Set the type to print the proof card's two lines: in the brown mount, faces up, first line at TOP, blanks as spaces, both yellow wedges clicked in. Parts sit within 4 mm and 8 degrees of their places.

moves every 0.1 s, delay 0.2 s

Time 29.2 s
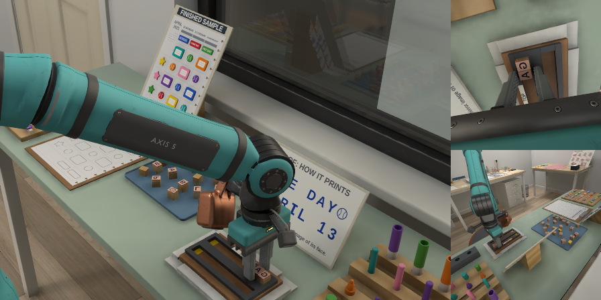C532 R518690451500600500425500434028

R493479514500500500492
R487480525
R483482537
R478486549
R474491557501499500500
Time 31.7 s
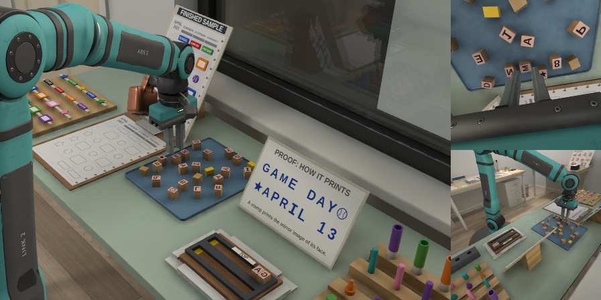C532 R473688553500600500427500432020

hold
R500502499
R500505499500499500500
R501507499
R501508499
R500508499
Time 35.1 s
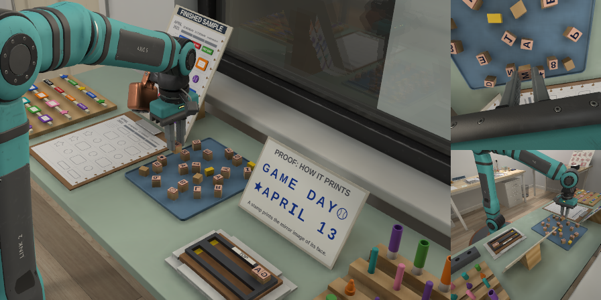C532 R475684550500600500428500431019

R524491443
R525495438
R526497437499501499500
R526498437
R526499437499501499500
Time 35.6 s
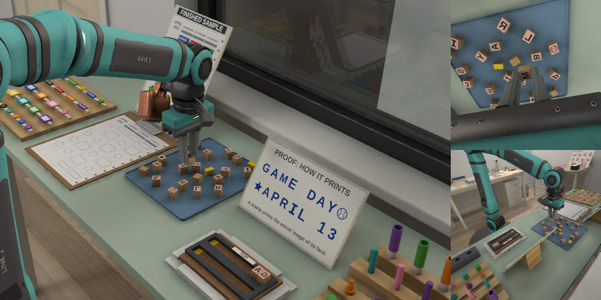C532 R483680530499600501427500432019

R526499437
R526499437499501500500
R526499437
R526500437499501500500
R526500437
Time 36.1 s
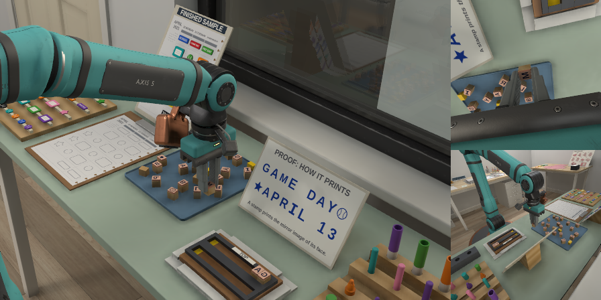C532 R495679502500600501426500432019

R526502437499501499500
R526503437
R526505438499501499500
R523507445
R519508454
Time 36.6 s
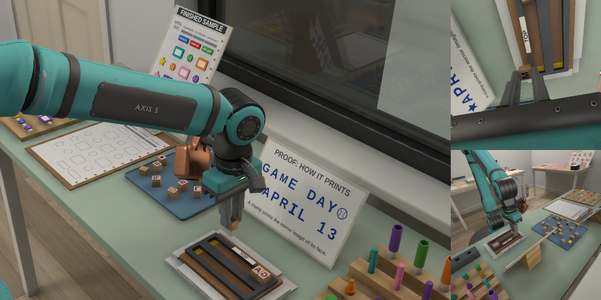C532 R507680474499600501425500433019

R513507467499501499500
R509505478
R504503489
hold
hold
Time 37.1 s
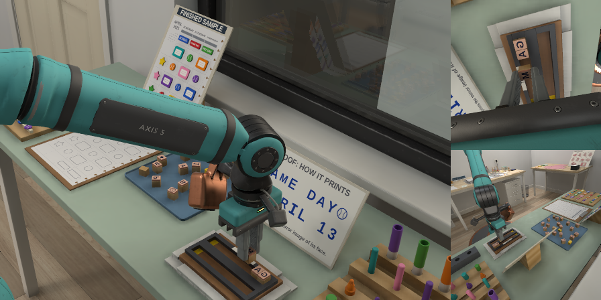C532 R514683455500600500425500434019

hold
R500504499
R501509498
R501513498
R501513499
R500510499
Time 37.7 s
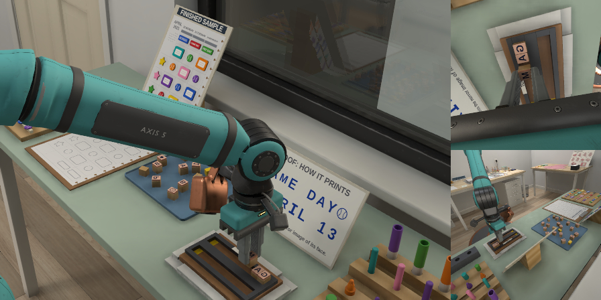C532 R515685454500600500425500434019

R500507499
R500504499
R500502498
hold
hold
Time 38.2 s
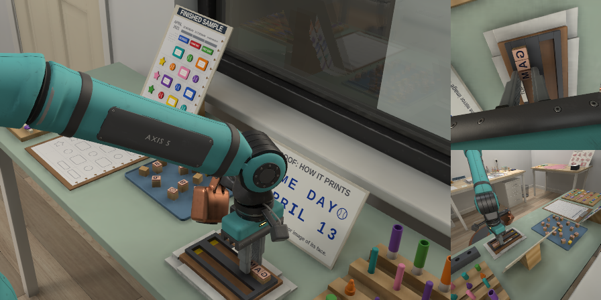C532 R516690454500600500425500434019

hold
R499499500500500500510
hold
hold
hold
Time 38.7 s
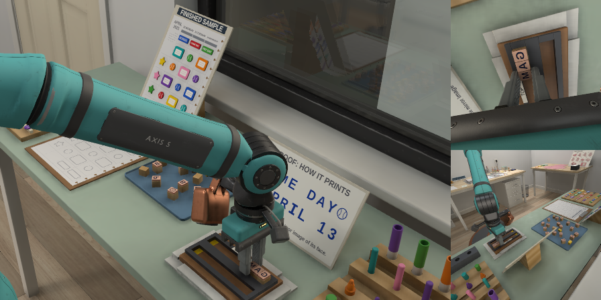C532 R516691454500600500425500434029

R500496499
R500490499
R498483503500501500500
R495479509500504500500
R491479519500508500500
R487481530500513500500
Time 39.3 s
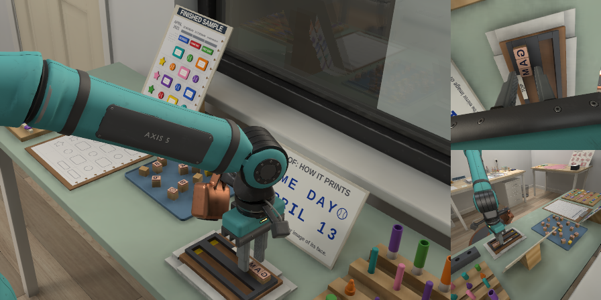C532 R516687454500600500424500435029

R483484543500518500500
R480488554500523500500
R479493561501526500500
R479497564501527500500
R480498565501527501500
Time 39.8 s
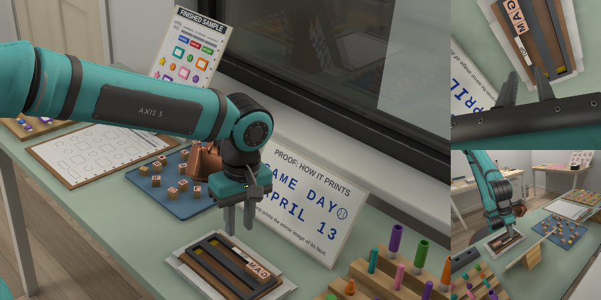C532 R510680469500600499412500453029

R480499566501527501500
R482499566501527500500
R483499567501527500500
R485499567501527500500
R487500567501527500500
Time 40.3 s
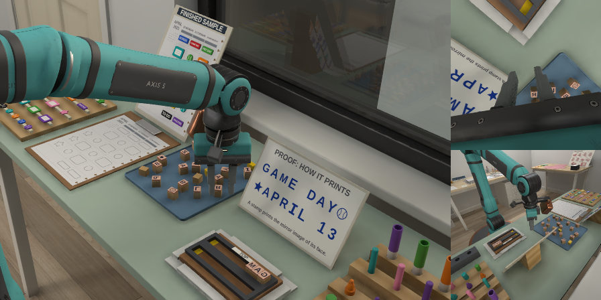C532 R501679501500600499400500497029

R488501568501527500500
R490503568501528500500
R491506568501528500500
R493509568501528500500
R494513563501525500500
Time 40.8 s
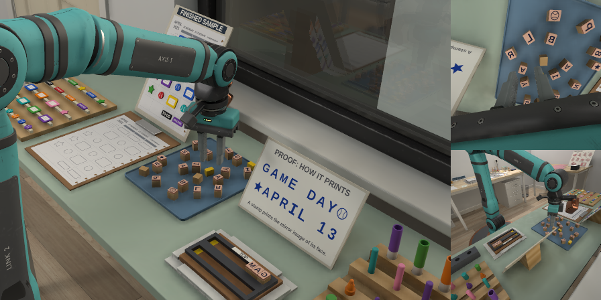C532 R496680531500600499408500539029

R496515555501522500500
R497516541501517500500
R499513528501511500500
R499509516501506500500
hold
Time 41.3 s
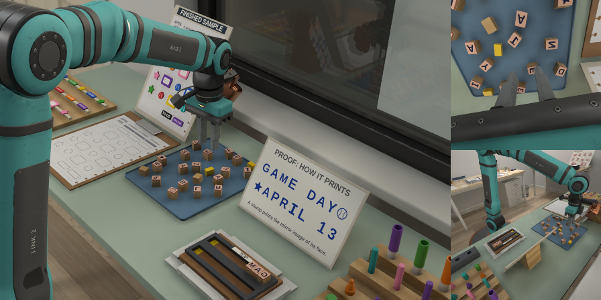C532 R494686556500600500427500568029

hold
hold
R500505499
R500510499
R500516499
R500516499
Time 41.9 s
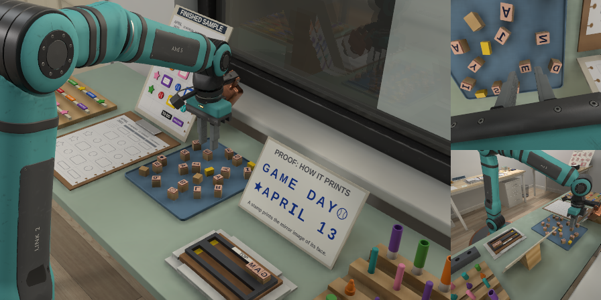C532 R494688559500600500429500571029

R500511499
hold
hold
R500499499500500500471
hold
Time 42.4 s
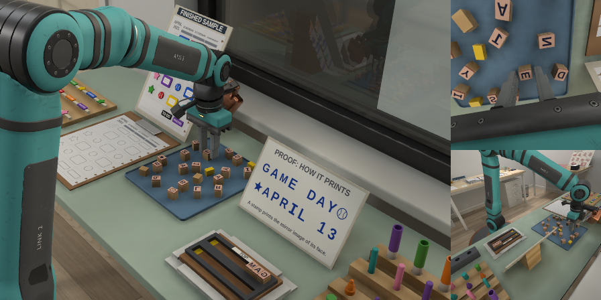C532 R494694559500600500429500571029

hold
R499499500
hold
hold
hold
R500493499
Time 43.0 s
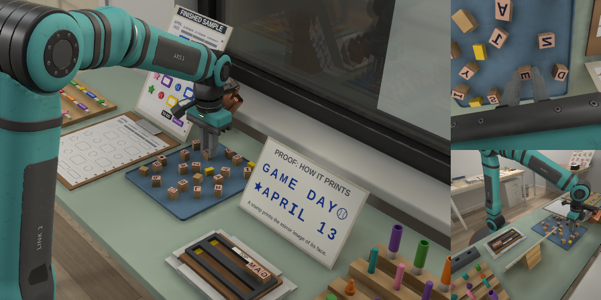C532 R494695559500600500429500571019

R500486499
R500478499
R500475498
R501475493500497500500
R502478484500493500500
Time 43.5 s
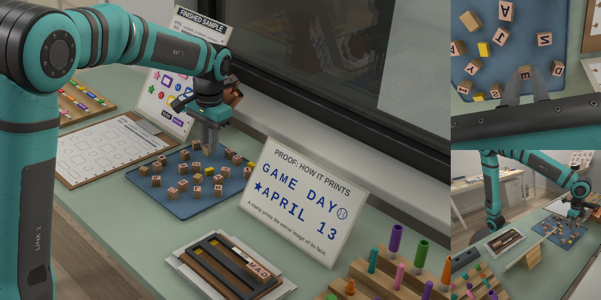C532 R494690559500600500429500571019

R505481470500487500500
R507484458500483500500
R510487444500477500500
R512490435500473500500
R513494429500470500500
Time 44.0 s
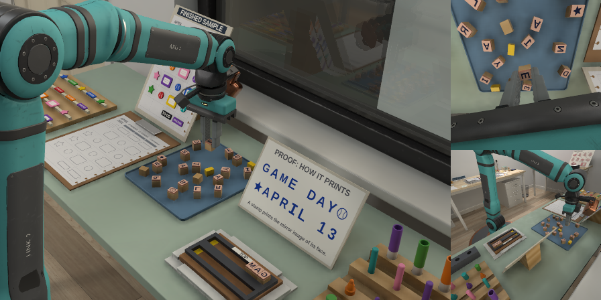C532 R496681548500600501418500558019

R513497427499470500500
R513499427499470499500
R513499427499470499500
R513499427499469499500
R513499427499469500500
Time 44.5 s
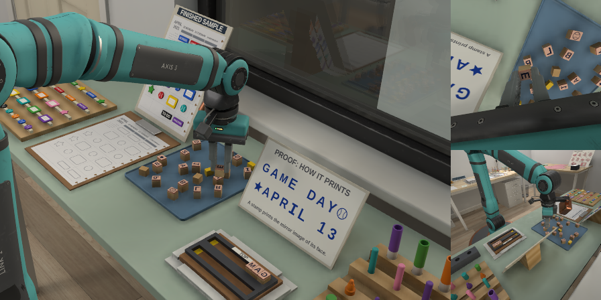C532 R502680516500600501401500515019

R513500427499469500500
R513501427499470500500
R513503427499470499500
R513505429499470500500
R512507436499473500500
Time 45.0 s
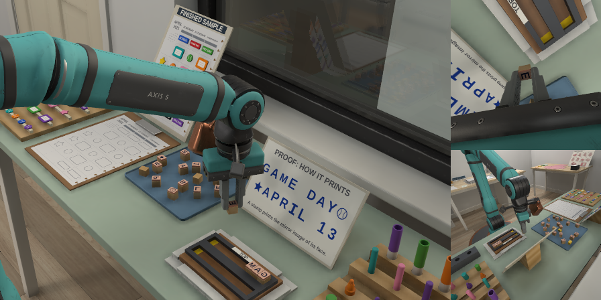C532 R507680487500600501404500472019

R510507447499478500500
R507507462499485499500
R504505476499490499500
R502503487
hold
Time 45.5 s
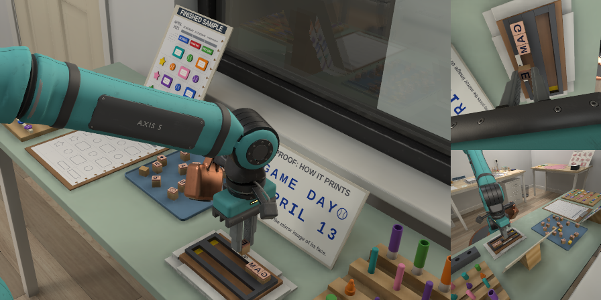C532 R512683460499600501422500438019

hold
hold
R500504500
R501509499
R501513499
R500512499
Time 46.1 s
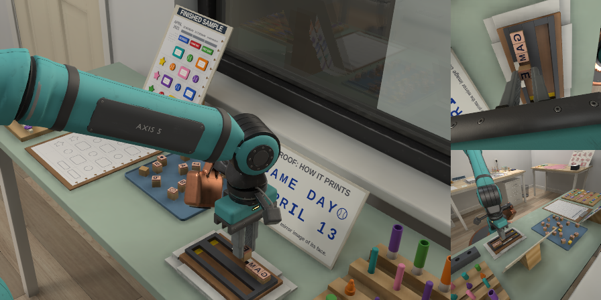C532 R512684457500600500424500435019

R500510499
R500507499
R500505499
R500503498
hold
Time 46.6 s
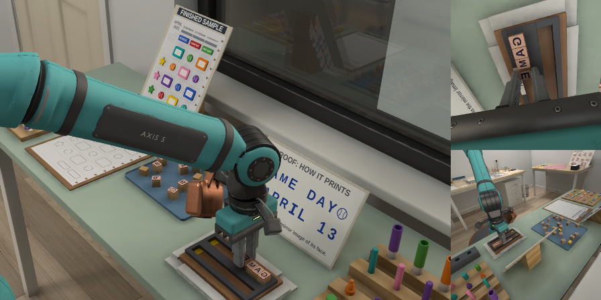C532 R513690457500600500424500435019

hold
hold
R499499500500500500510
R499499500500500500509
hold
